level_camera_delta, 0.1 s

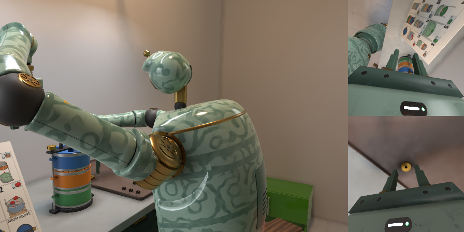R -350 420 1228, 0 100 1, 87 -1 50, 45. L -388 135 749, 0 100 -1, -94 0 35, 37. Base. Camera 462, 0 14 99, 100 -1 0

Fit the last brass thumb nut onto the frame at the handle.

R500506502499500500500 L500500500 B500500500
